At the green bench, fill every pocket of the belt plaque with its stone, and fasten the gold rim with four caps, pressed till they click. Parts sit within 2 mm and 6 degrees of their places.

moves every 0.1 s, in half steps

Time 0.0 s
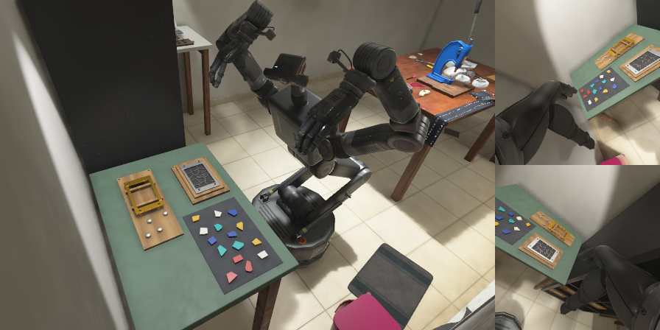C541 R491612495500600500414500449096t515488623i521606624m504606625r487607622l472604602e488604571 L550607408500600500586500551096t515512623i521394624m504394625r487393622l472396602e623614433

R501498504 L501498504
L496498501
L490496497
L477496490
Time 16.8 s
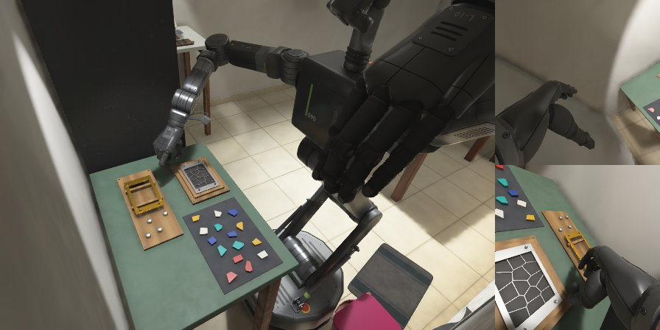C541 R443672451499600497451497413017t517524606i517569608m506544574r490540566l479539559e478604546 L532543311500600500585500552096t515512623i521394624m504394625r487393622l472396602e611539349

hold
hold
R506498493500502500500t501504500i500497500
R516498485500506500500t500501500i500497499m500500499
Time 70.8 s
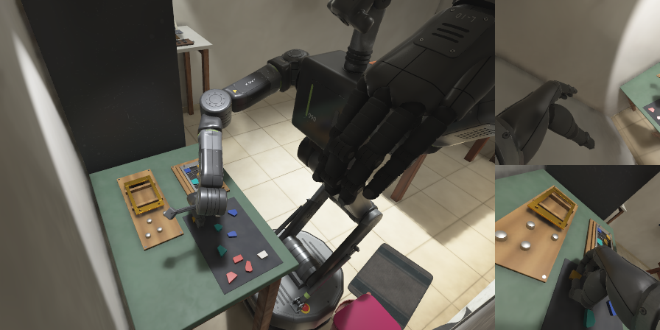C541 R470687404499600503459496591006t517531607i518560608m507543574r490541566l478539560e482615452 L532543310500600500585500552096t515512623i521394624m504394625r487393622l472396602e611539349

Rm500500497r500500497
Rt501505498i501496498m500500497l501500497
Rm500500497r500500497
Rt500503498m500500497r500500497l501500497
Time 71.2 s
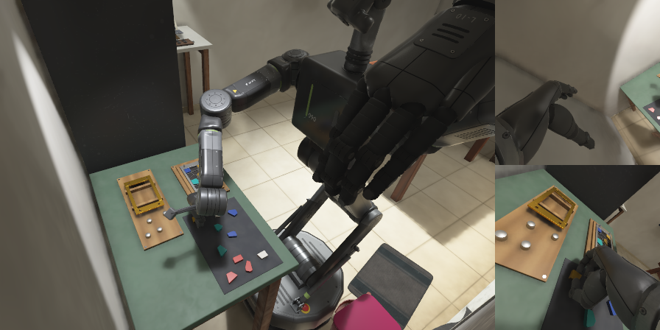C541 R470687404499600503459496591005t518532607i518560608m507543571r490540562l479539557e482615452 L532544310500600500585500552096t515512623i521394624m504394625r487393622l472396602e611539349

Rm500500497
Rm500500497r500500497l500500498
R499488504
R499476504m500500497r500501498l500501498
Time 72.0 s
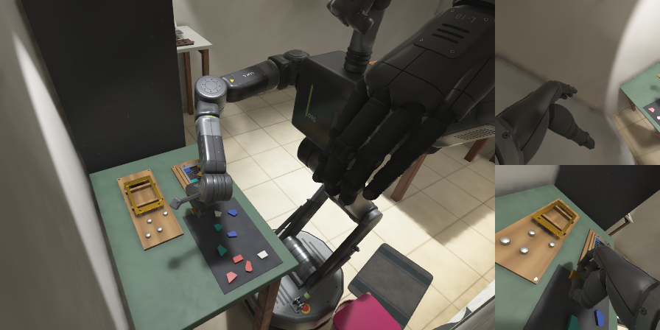C541 R470678407498600503443496582005t518532607i518560608m507544565r490541558l479541553e478606456 L532544310500600500585500552096t515512623i521394624m504394625r487393622l472396602e611539349

R495482548500434500500
R494492550500430498500
R494500552500428498500
R494498552500426500500e469474581
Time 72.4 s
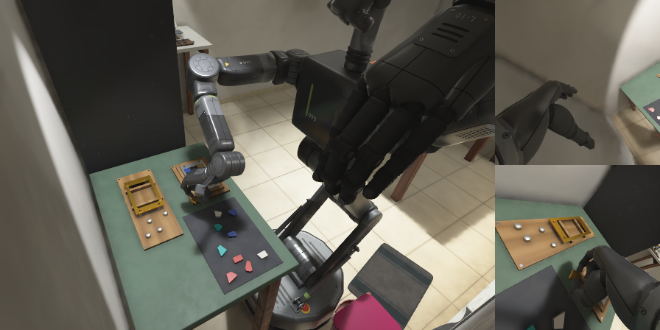C541 R468677417497600502411497545005t518532607i518560608m507544565r490542558l478541552e470595469 L532543310500600500585500552096t515512623i521394624m504394625r487393622l472396602e611539349

R494498552500426500500e471478588
R494498552500426500500
R496498552500426498500
R496496552498426500500
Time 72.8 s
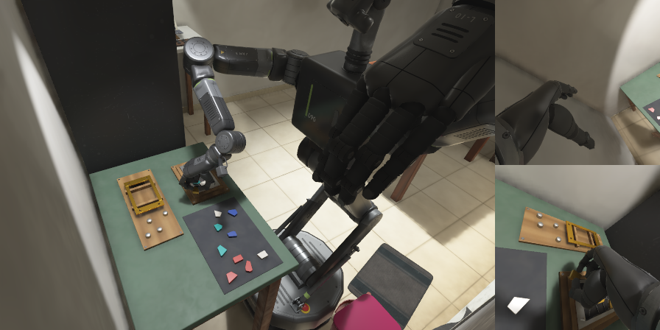C541 R467677427497600501400497493005t518532607i518560608m507544565r490542558l478541552e465590488 L532543310500600500585500552096t515512623i521394624m504394625r487393622l472396602e611539349

R496502552498428500500e492490621
R495508548500432500500e500520630 Le500498500
R496516542500442500500e506534616
R497520532500456500500e510538591
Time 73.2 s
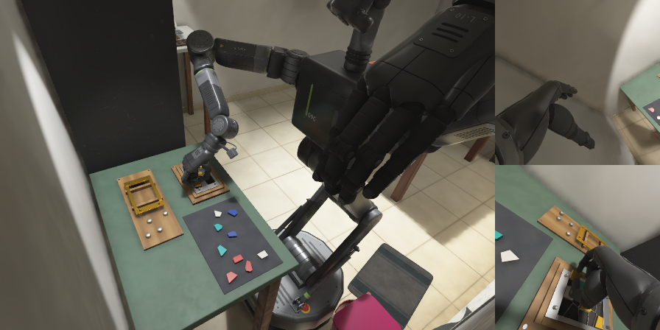C541 R466679436497600499413497450005t518532607i518560608m507544565r490542558l478541552e465592512 L532543311500600500585500552096t515512623i521394624m504394625r487393622l472396602e611539349

R498516518500476500500e508532555
R496510507500490500500e504520526
R500506502e502512511
R500502500e499502504
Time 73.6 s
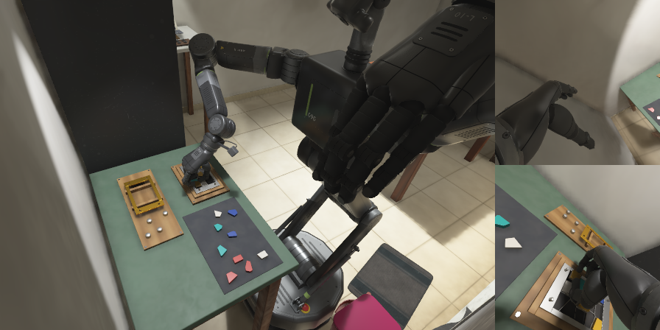C541 R466682438497600499418497443005t518532607i518560608m507544565r490542558l478541552e466597520 L532543310500600500585500552096t515512623i521394624m504394625r487393622l472396602e611539349

hold
hold
hold
hold
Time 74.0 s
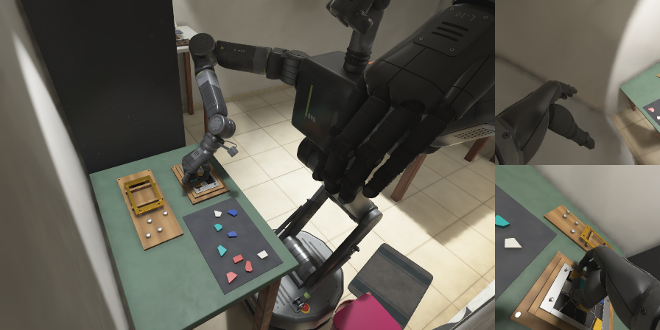C541 R466682438498600499417497444005t518532607i518560608m507544565r490542558l478541552e466597520 L532543311500600500585500552096t515512623i521394624m504394625r487393622l472396602e610540350

hold
hold
R500500498
hold
hold
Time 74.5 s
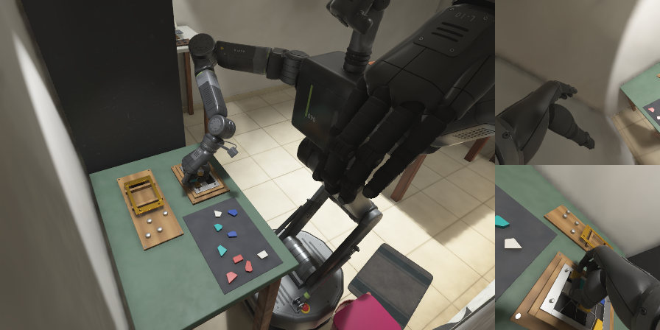C541 R466682437497600499417497444005t518532607i518560608m507544565r490542558l478541552e466597519 L532543310500600500585500552096t515512623i521394624m504394625r487393622l472396602e611540350

R501498502
hold
R501498502498498500500
R501500502
R501502502500498500500
R501506502
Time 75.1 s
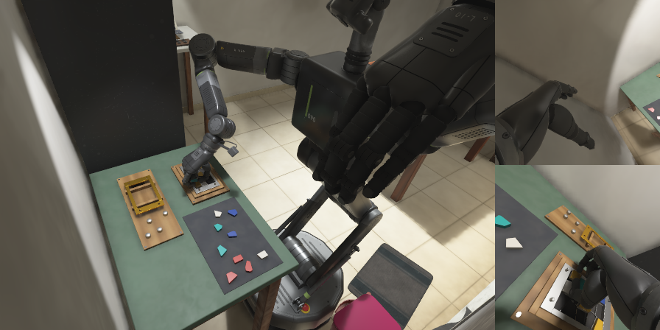C541 R466682438498600498418497443005t518532607i518560608m507544565r490542558l478541552e466597520 L532543310500600500585500552096t515512623i521394624m504394625r487393622l472396602e611540350

R501508502
R502508500
R500506500
R500504500
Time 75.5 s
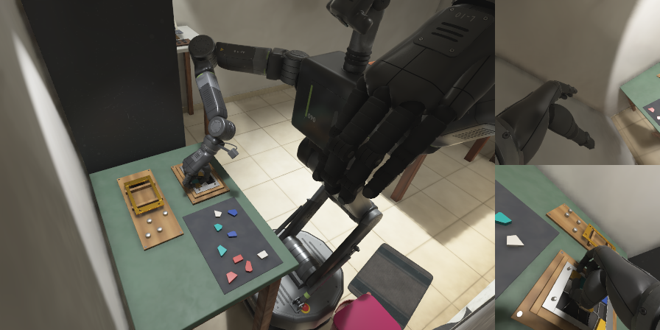C541 R466684437498600498418497443005t518532607i518560608m507544565r490542558l478541552e466598519 L532543310500600500585500552096t515512623i521394624m504394625r487393622l472396602e611540350

R500502502
hold
hold
hold
Rt500502499i500497498
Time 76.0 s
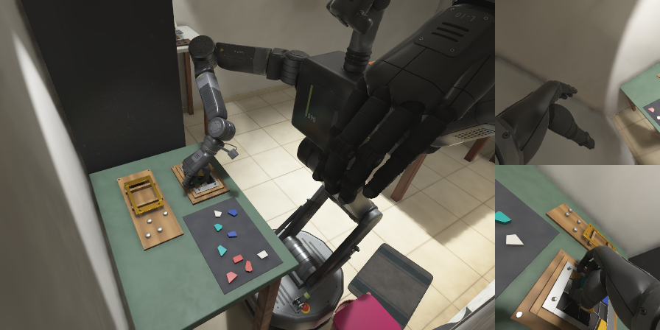C541 R466684438498600498418497443005t518532607i518560608m507544565r490542558l478541552e466599519 L533543310500600500585500552096t515512623i521394624m504394625r487393622l472396602e611540350

Rt500501500i500499500
Rt500499500i500501500
Rt500498500i500502500
Rt500497500i500503500
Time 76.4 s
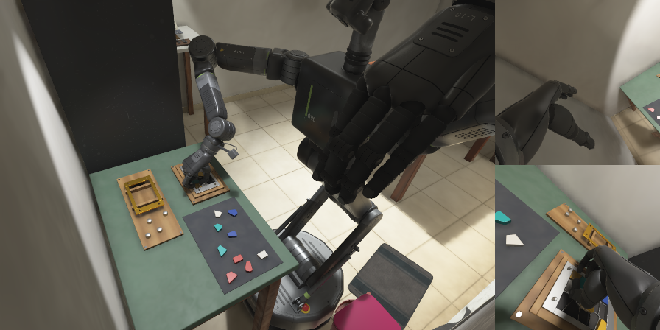C541 R466684438498600498418497443006t518531607i518561608m507544565r490542558l478541552e466599519 L532543310500600500585500552096t515512623i521394624m504394625r487393622l472396602e611540350

Rt500499500i500502500
R500496500
R502490500
R502484499500502500500i500501500m500500502r500500502l500500502
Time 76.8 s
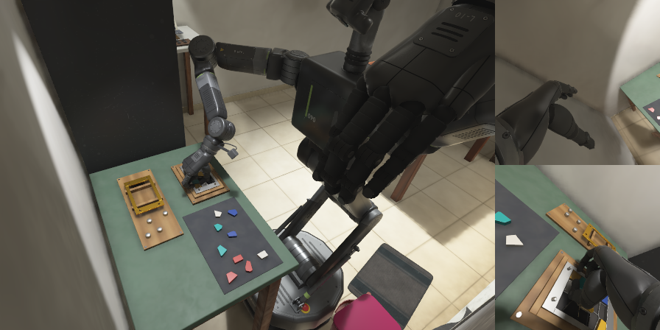C541 R466684437498600498418497443009t518530607i518563608m507544565r490542558l478541552e466598519 L532543310500600500585500552096t515512623i521394624m504394625r487393622l472396602e611540350

R510476494500508500500m500499505r500499504
R520472486500518500500t499497500i499504500m500500506l501498505
R537476472500534500500t499492501i499508500m500500506
R553482457500550500500t499493501i499507500m500500505r500500502l500499504
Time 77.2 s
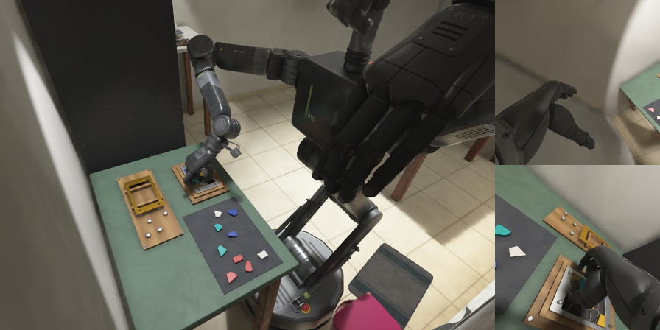C541 R470679435498600499411497454013t517527607i518567608m507544571r490541562l479539557e465598513 L532543311500600500585500552096t515512623i521394624m504394625r487393622l472396602e611540350

R564490447500562500500t499496500r500500502l500500502
R567496444502566500500t500499499l500500502
R568500446502566500500r500500502e522536353
R570502447500566500500r500500502e537514352
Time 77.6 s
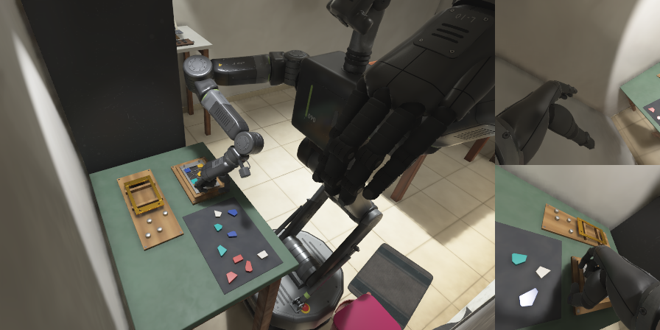C541 R483678423497600500400497497019t517523606i517571608m507544574r490541564l479539559e466605484 L532544310500600500585500552096t515512623i521394624m504394625r487393622l472396602e611539349

R568506448500566502500e548502359
R562512453500560500500r500499502e554502377
R550518460500550500500e546504410
R535520473500536500500e537502437
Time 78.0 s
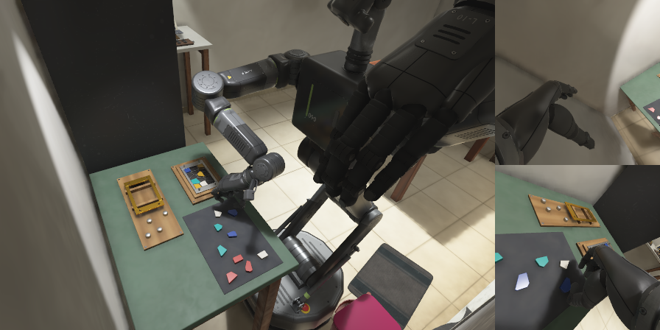C541 R496681413497600501408497539019t517523606i517571608m507544574r490540566l479539559e476605459 L533544310500600500585500552096t515512623i521394624m504394625r487393622l472396602e611539349

R519520488500520500500e523502464
R507512497e513496480
R500506502e503496495
R500500502e503494495
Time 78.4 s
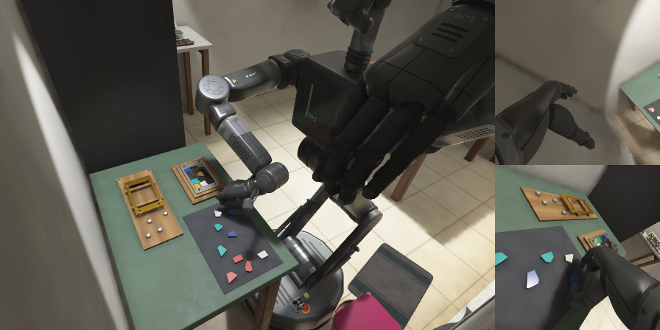C541 R498684411497600502412497547019t517523606i517571608m507544574r490540566l479539559e479605454 L532543310500600500585500552096t515512623i521394624m504394625r487393622l472396602e611539350

Re500500500
hold
hold
R499504504
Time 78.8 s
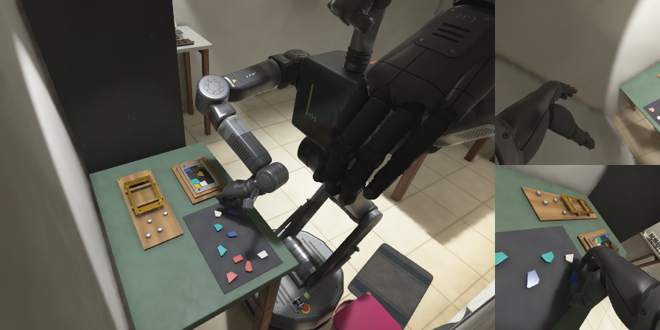C541 R498684411497600502412497547019t517523606i517571608m507544574r490540566l479539559e479605454 L533543310500600500585500552096t515512623i521394624m504394625r487393622l472396602e611539349

R499510504
R499514504500502500500
R501512502
R501508502
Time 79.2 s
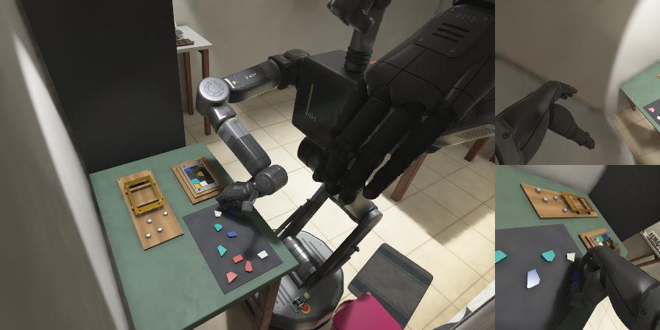C541 R498686411497600502412497548019t517523606i517571608m507544574r490540566l479539559e479607454 L532543310500600500585500552096t515512623i521394624m504394625r487393622l472396602e611539349

R501504502
hold
hold
Rt500504500i500496500
Rt500505500i500495500
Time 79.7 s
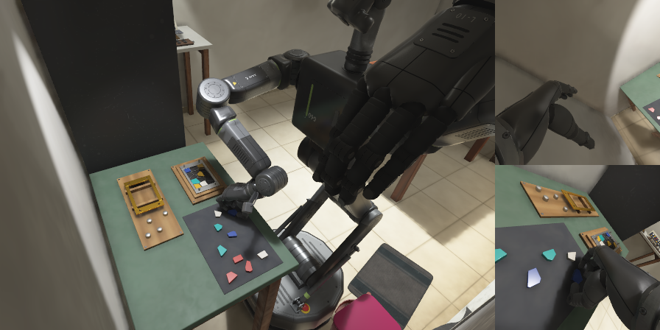C541 R498687411497600502412497548019t517523606i517571608m507544574r490540566l479539559e479607454 L533543310500600500585500552096t515512623i521394624m504394625r487393622l472396602e611539349

Ri500495500
Ri501495500
Rt500498500i500498499
Rt500501499i501496498m500500498r500501498l500500499
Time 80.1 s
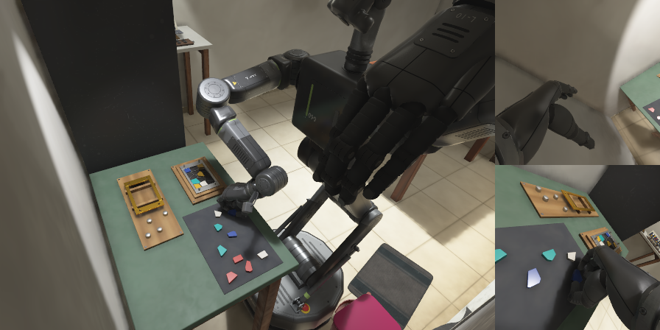C541 R498687411497600502412497548014t517526607i517567609m507544574r490540566l479539559e479607454 L533543310500600500585500552096t515512623i521394624m504394625r487393622l472396602e611539349

Rm500500497r500500497l501500497
Rt501505499i501496499m500500497
Rm500500497r500500497
Rm500500497r500500497l500500498
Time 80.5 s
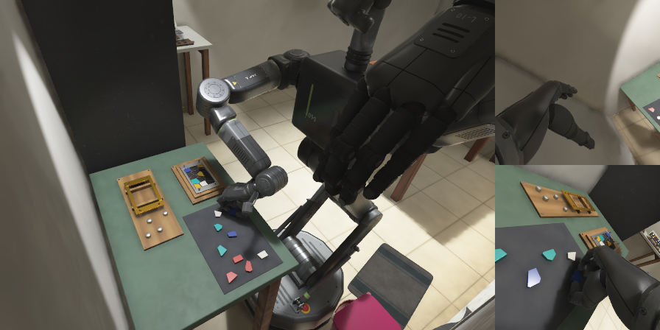C541 R498687411497600502412497548014t517526607i518566608m507544571r491540563l479539557e479607454 L533543310500600500585500552096t515512623i521394624m504394625r487393622l472396602e611539349

Rm500500497l500500498
Rt500504498m500500497r500500497l500500498
R500492502
R499482504m500500497r500501498l500501498
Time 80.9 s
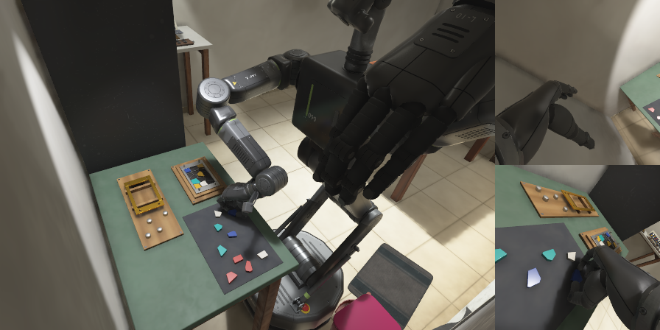C541 R498687411497600502412497548014t517526607i518567609m507544567r491540560l479539554e479607454 L533544310500600500585500552096t515512623i521394624m504394625r487393622l472396602e611539349

R494468509
R485458519500504500500
R468458542500510500500m500501499r499501499l500501499
R448466566500516500500
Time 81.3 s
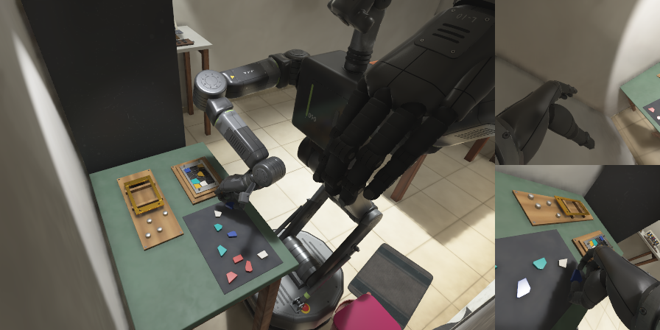C541 R495680415497600502414497550014t517526607i518567609m507544565r491541559l479540553e476602459 L533544310500600500585500552096t515512623i521394624m504394625r487393622l472396602e611539349

R431478582500520500500
R423490593500522500500r500501499e464458582
R422500597500522500500e470458585
R422504595500522500500
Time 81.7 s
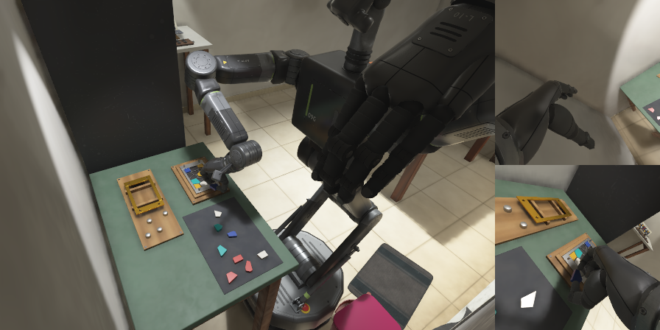C541 R480677433498600502422497562014t517526607i518567609m507545564r490542558l478541552e468595476 L532543310500600500585500552096t515512623i521394624m504394625r487393622l472396602e611539349

R434512581500518500500
R450518564502514500500
R468516540502510500500
R485512519
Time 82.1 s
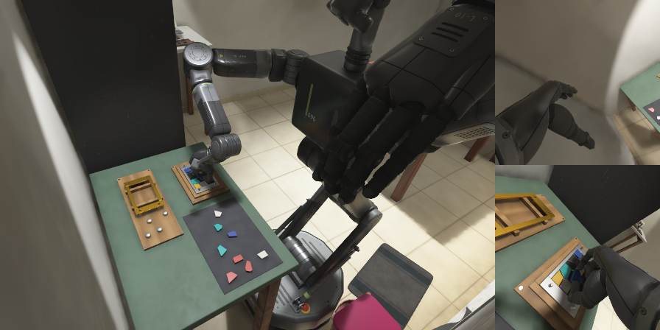C541 R469680446498600503429497570014t517526607i518567609m507545564r490542558l478541552e465595490 L532543310500600500585500552096t515512623i521394624m504394625r487393622l472396602e611539349

R497506505
R501502502500500502500
R502500500
hold
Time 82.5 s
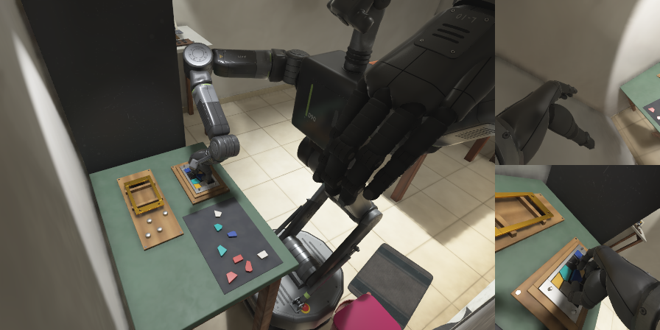C541 R468681447498600503430496571014t517526607i518567609m507545564r490542558l478541552e465595490 L533544310500600500585500552096t515512623i521394624m504394625r487393622l472396602e611539349

hold
hold
R501500502
R501504502
R501506502
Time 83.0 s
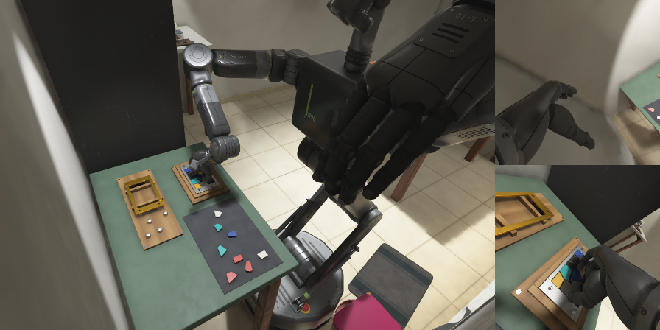C541 R468682447498600503430496571014t517526607i518567609m507545564r490542558l478541552e465596490 L532543310500600500585500552096t515512623i521394624m504394625r487393622l472396602e611539349

R500508502
R500508502
R501508502
R501506502
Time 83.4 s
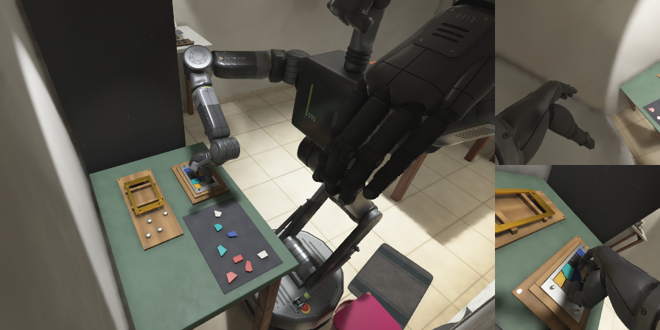C541 R468684447498600503430496571014t517526607i518567609m507545564r490542558l478541552e465597489 L532543310500600500585500552096t515512623i521394624m504394625r487393622l472396602e611539349

hold
hold
Rt501502499i500496498
Rt500501500i500498500
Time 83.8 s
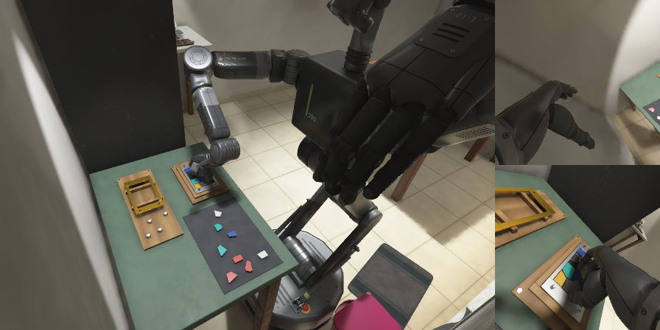C541 R468684447498600503430496571014t517526606i518567609m507545564r490542558l478541552e465597489 L533543310500600500585500552096t515512623i521394624m504394625r487393622l472396602e611539349

Rt500499500i500501500
hold
Rt499497500i500503500
hold
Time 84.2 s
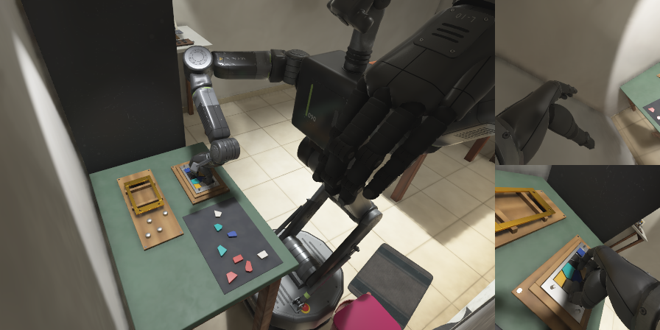C541 R468684447498600503430496571016t517525606i517568609m507545564r490542558l478541552e465597489 L532543310500600500585500552096t515512623i521394624m504394625r487393622l472396602e611539349

hold
R500492502
R502484500
R506476491500506500500i500500499m500499502r500500502l500500502
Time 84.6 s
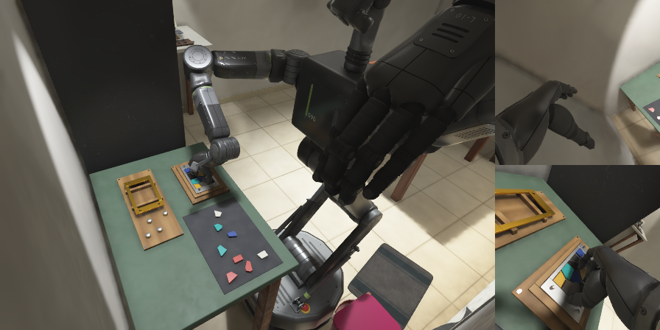C541 R468683446498600503430496571019t516524606i517570609m507545564r490542558l478541552e465597489 L532544310500600500585500552096t515512623i521394624m504394625r487393622l472396602e611539349

R511472478500516500500t501503500i500497499m500499510r500498509l500498507
R524474452500534500500t501502499i500497498r500498508
R537480429500550500500t501504499i501495498m500500504r500499503l501499503e520502414
R546490410500562500500t500499500i500499500m499500502r500500502l501500502e531506394
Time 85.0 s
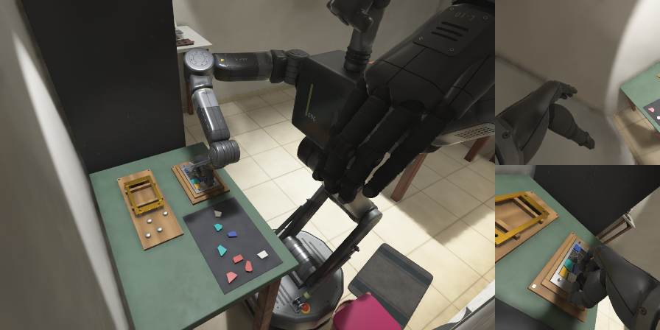C541 R473678438498600503447496585014t517526606i518567607m507544573r490540565l478539559e467597479 L532543311500600500585500552096t515512623i521394624m504394625r487393622l472396602e611539349

R548496400500568500500t500501500i500498500m499500500r500501500l501500500e540516392
R552506401500570500500t500500501i499501501m500500502r500500502l500500501
R549510407498566500500t500501500i500499500m500500501r500500501
R538518427498554500500i500501500l500500501
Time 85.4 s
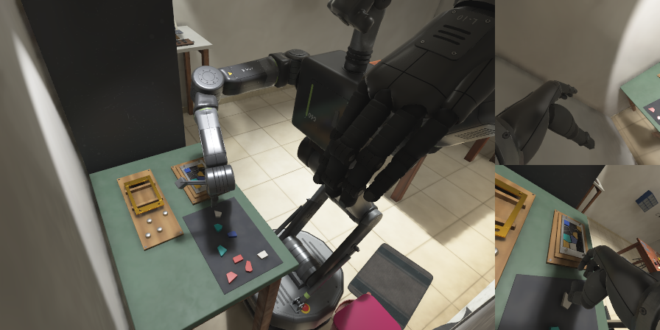C541 R482679419500600504487496599013t517526606i517566608m506543574r490540566l479539559e476602459 L533544310500600500585500552096t515512623i521394624m504394625r487393622l472396602e611539349

R527522445498540500500e536544453
R515520471498522500500e522540474
R507514489498508500500e510530492
R500508500500502502500
